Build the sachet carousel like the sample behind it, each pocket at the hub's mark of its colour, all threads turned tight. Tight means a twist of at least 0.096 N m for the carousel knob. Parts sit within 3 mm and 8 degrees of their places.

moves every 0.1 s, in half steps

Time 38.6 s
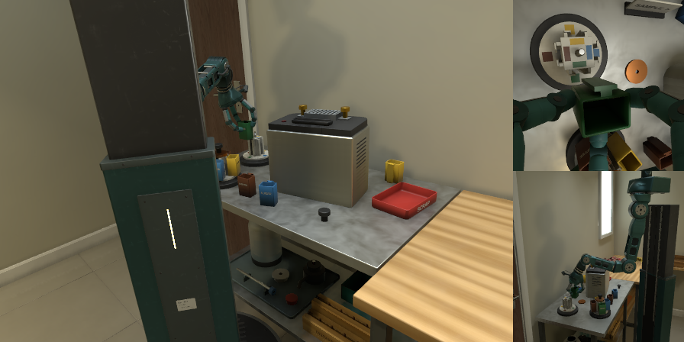C522 R484582569535593493523484404040t500467652i531518652m487508649e443536495

R502508523501494496500i486490495m505498497
Ri486490496m505498498
R500502500501498498500i486490495m505498498
Ri486490495m505498498
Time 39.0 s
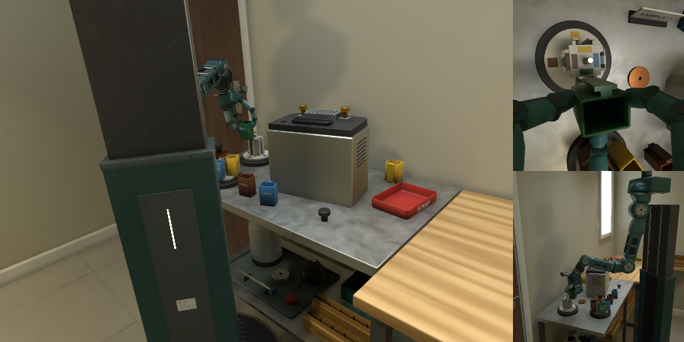C522 R484583571537593495525485404040t500467652i531518652m487508649e443536496

Ri486490496m505498498
Ri486490496m505498498
R500502500i486490496m505498498
R498506499501500498500i486490495m505498497
R498508499i486489495m505498497
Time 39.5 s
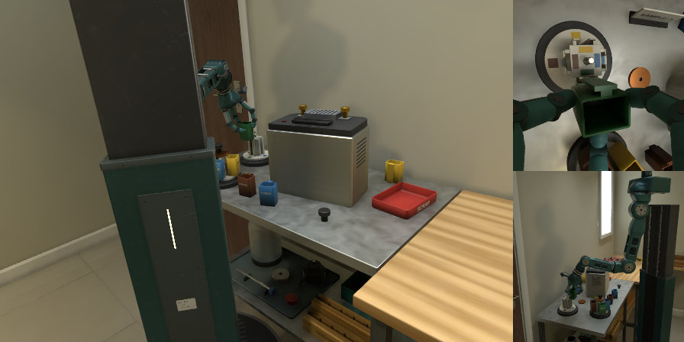C522 R484584571537593495525485404040t500467652i531518652m487508649e443536496

R500510500i486489495m505498497
R500508500i486489495m505499498
R500508500i486489495m505499498
R500508500i486489495m505499498
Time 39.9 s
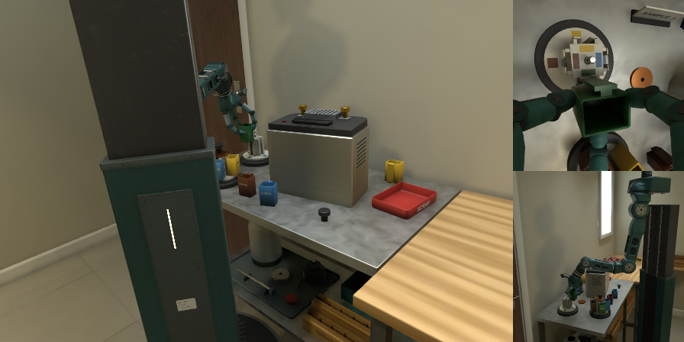C522 R484586571538593495525485404040t500467652i531518652m487508649e443536495

R500508500i486489495m505499498
Ri486489495m505499498
Ri486489495m505499498
Ri486489495m505499498
Ri486489495m505499498
R500500500i486489495m505499498
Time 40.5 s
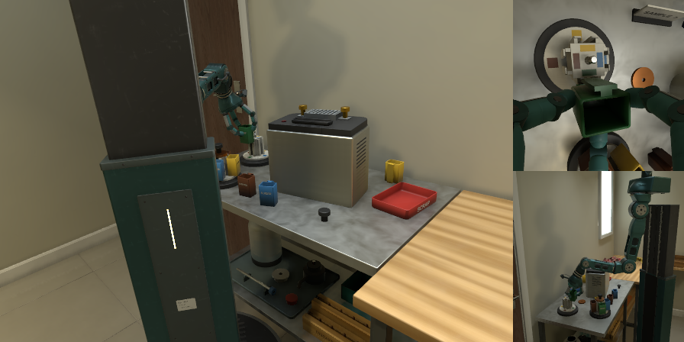C522 R484587571537593495525485404040t500467652i531518652m487508649e443536495

R500508500i486489495m505499498
R500518500i486489495m505499498
R500530500i486489495m505499498
R500540500i486489495m504499498
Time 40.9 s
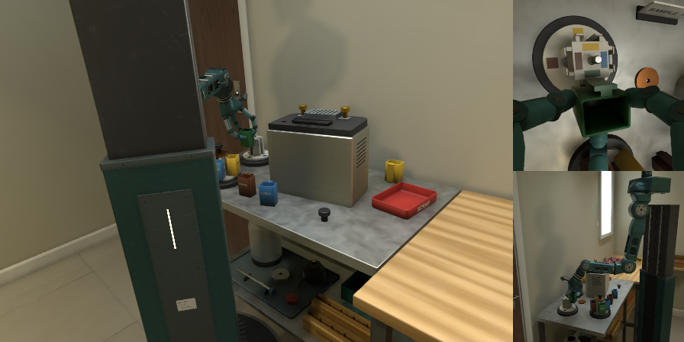C522 R484591571537593495525485404040t500467652i531518652m487508649e443536495

R500544500i486489495m504499499
R500544500i486489495m504499499
R500538500i486489495m504499498
R500530500i486489495m505499498
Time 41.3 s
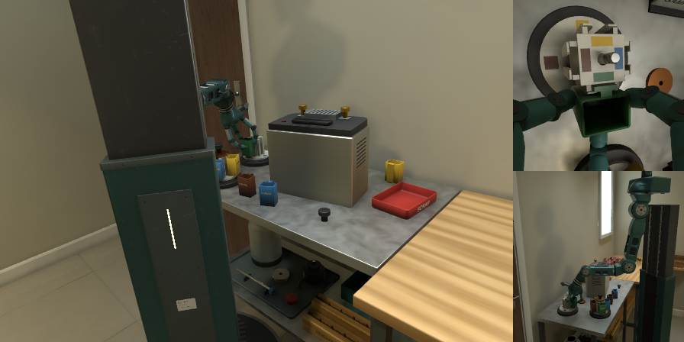C522 R484600571538593495525485404040t500467652i531518652m486508649e443536496

R500518500i486489495m505499498
R498510499i486489495m504499498
Ri486489495m504499498
R498502499i486489495m504499498
Ri486489495m504499499
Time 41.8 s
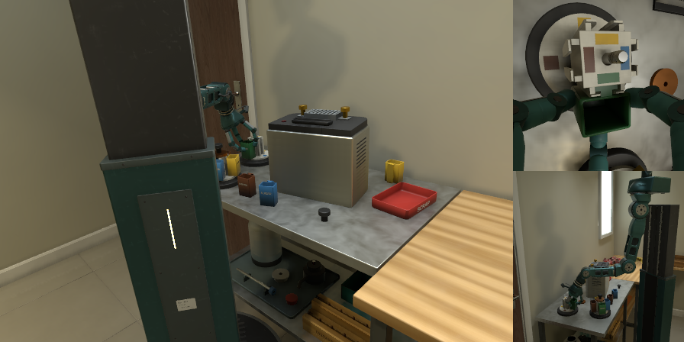C522 R484602571538593495525485404040t500467652i531518652m486508649e443536496

Ri486489495m504499499
Ri486489495m504499499
R501502498500496500500i486489495m504499498
R504502495500492500500i486489495m504500498
R507502492500484500500i486489495m504500498
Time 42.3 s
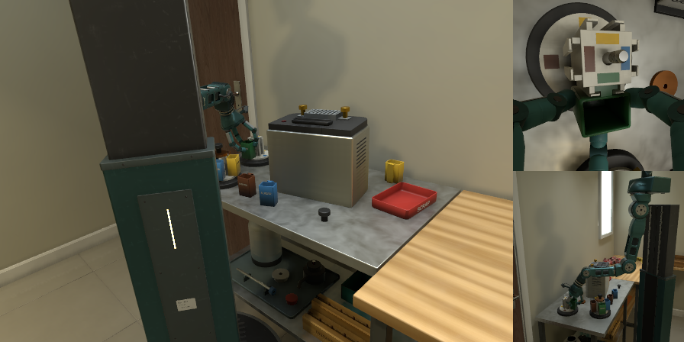C522 R485602570538593497529485405040t500467652i531518652m487508649e443536495

R511502491500476500500i486489495m504500499
R513502488499468502500i486489495m504500499
R516502488499464502500i486489495m504500499
R518502489500462500500i486489495m504500499
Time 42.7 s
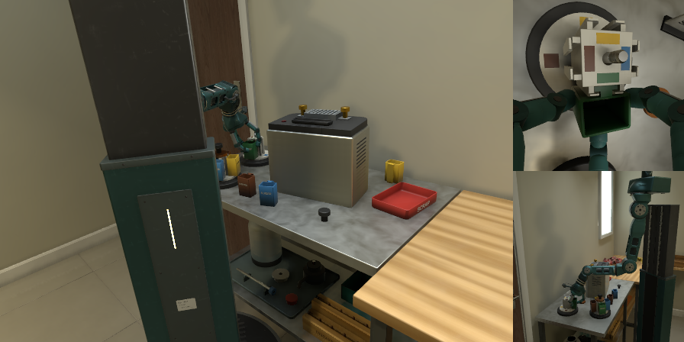C522 R487602568537593506550485415040t500467652i531518652m486508649e443536493

R518502489500462500500i486489495m504500499
R518502492500462500500i486489495m504500499
R519502493500462500500i486489495m504500499
R519500493500462500500i486489495m504500499
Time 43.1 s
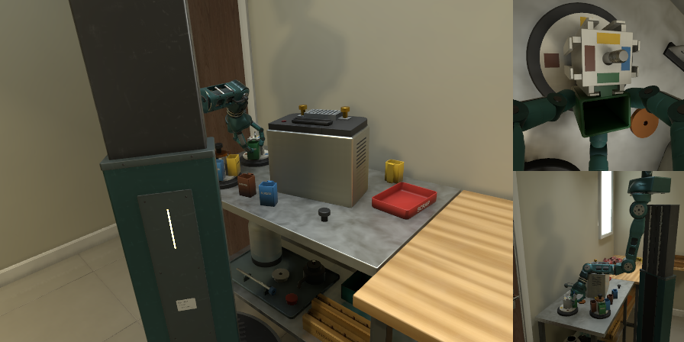C522 R491602567534593516572486432040t500467652i531518652m487508649e445536493

R520500496500462500500i486488495m504500499
R521502497500462500500i486489495m504500499
R520500499500462500500i486488495m504500499
R520500499498462499500i486488495m504500499
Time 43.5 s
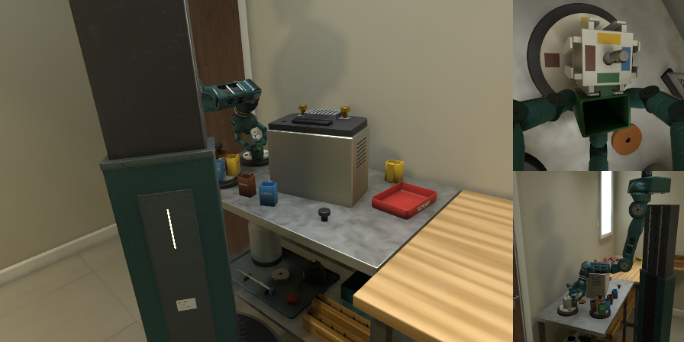C522 R495602566528593526588486455040t500467652i531518652m486508649e449535496

R520500501498464499500i487489495m504500498
R521500503499464502500i487489495m504500498
R520500504499464502500i487488495m504500499
R517502504500468500500i486488495m503500499
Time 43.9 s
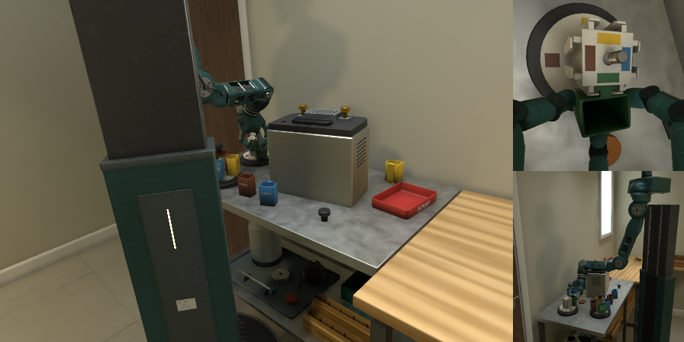C522 R499602567520593532597486480040t500467652i531518652m486508649e456533501

R513502503500472500500i487488495m504500499
R510500504498480499500i487489495m504500498
R507500504498488499500i487489495m504500498
R504502501500494500500i487488495m503500499
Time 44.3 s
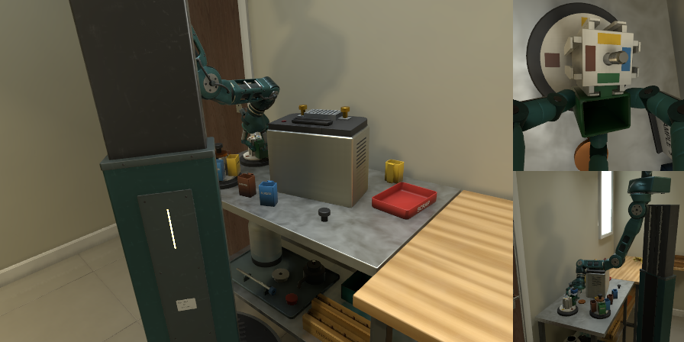C522 R500602568516593534599485494040t500467652i531518652m486508649e461531504

Ri487489495m503500499
R500500500i487488495m503500499
Ri487488495m503500499
Rt500509498i490491497m503500500
Rt500503499i497497499m501500500
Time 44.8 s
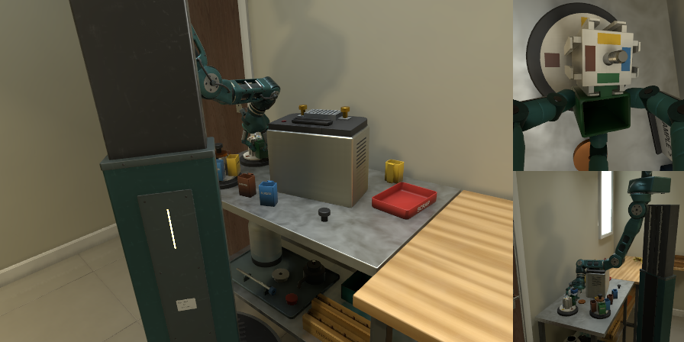C522 R501602568516593534599486494041t500466652i531518652m486508649e461531504

Rt500499500i501500500m499500500
Rt500499500m499501500
Rt500498500i501501500m498501500
Rt500498500i501501500m497502500
Rt500494500i505503500m492504501
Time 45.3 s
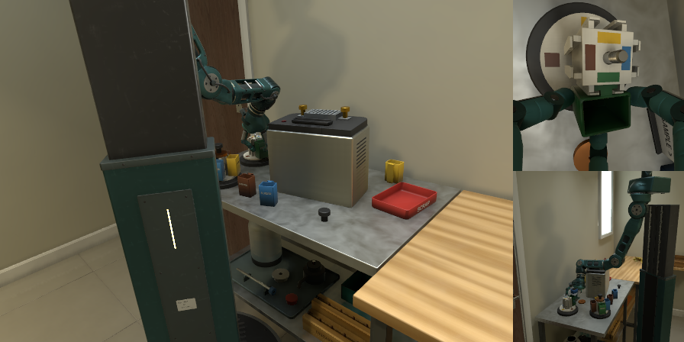C522 R501602568516593534599486494047t500463653i534520652m484509649e461531504

Rt500489500i509505500m481511502
R500500500t500492500i507504500m481511503
Rt500497500i503502500m485509502
Ri499500500
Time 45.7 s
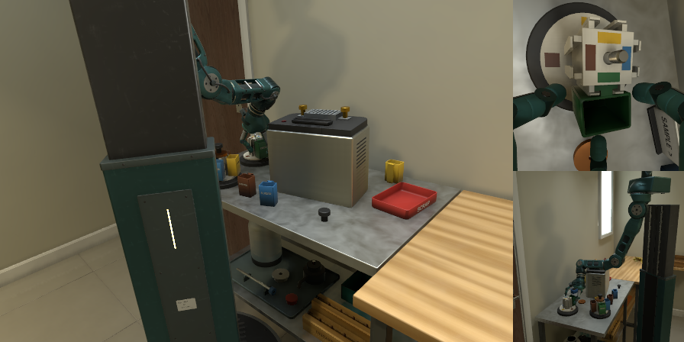C522 R501602568516593534599486494072t500455653i541523652m464521652e461531504

Ri498499500m496502500
hold
hold
R500494500
R500484500
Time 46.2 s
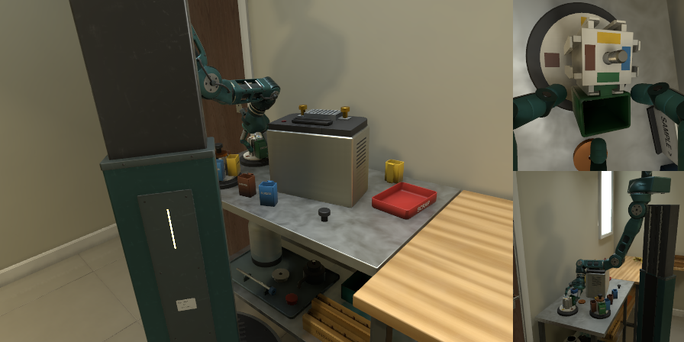C522 R501602568516593534599485494073t500455653i539523652m462522652e461531504

R500472500
R500460500t500502500i498499500m501500500
R498450499t500504499i495497499m504497499
R498444496499502502500t500501500i498499500m501500500
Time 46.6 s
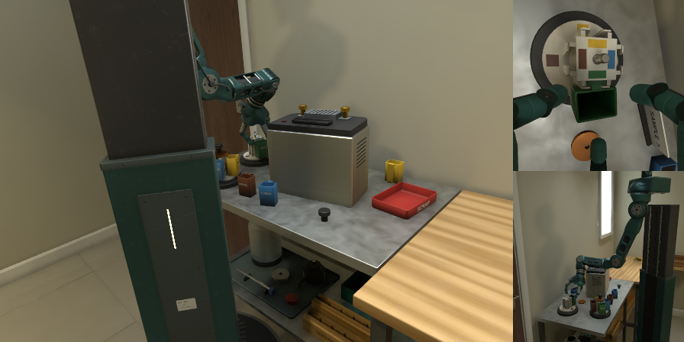C522 R501594568516593534599485494069t500457652i537522652m463521652e460532503

R489452480496514507500
R480464459495528514500
R472480438492542522500
R466494423490550526500
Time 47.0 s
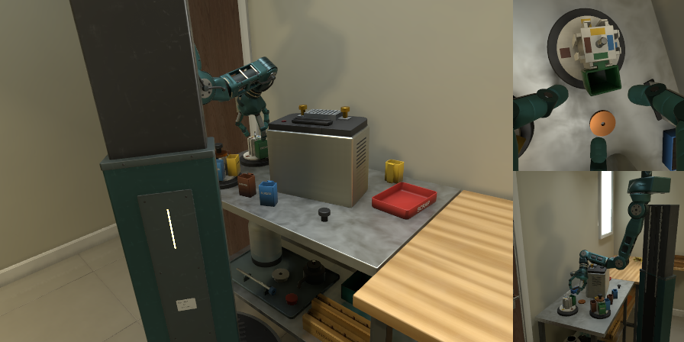C522 R497586559513595528597494475069t500457653i537521652m463521652e455534498

R465500416488554526500
R465500416485554527500
R465498419482554527500
R463498420480556525500
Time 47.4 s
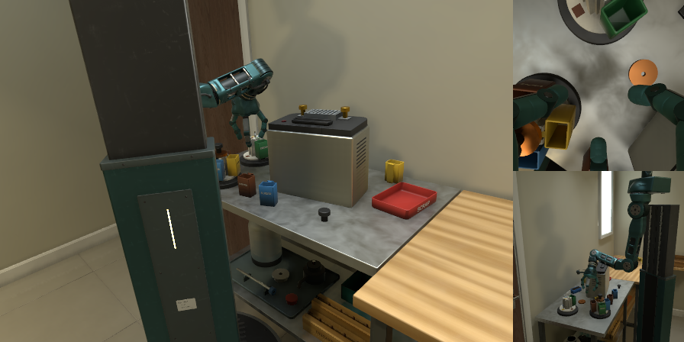C522 R489585541502599515579508439069t500457653i537521652m463521652e446537488

R464500423479556521500
R464502423476554519500
R463506417473552519500
R464512413470550519500
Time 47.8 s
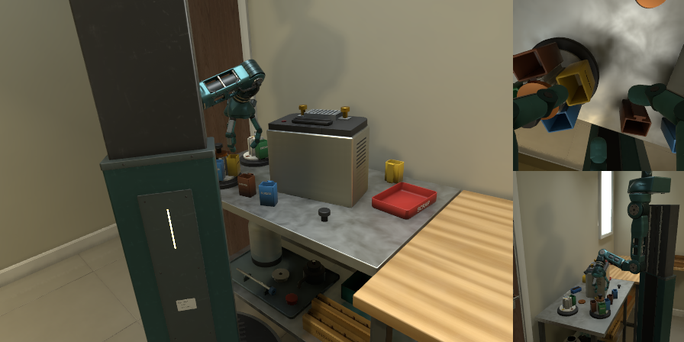C522 R481586523489599499547505412069t500457653i537521652m463521652e435537482

R475524410470542516500
R488532410474534512500
R508534424480522501500
R522532445487510491500
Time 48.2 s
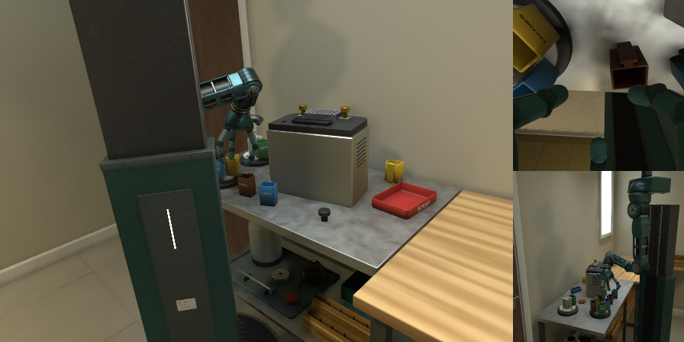C522 R478592505479597486523491403069t500457653i537521652m463521652e429537481

R529526467493502486500
R523516483498500487500
R514506493499500492500
R504502498
